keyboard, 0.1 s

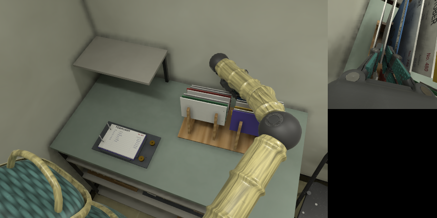R 267 1035 801, 49 85 -18, -34 0 -94, 12. Base. Camera 1213, -9 80 59, 99 11 0

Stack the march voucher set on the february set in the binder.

-
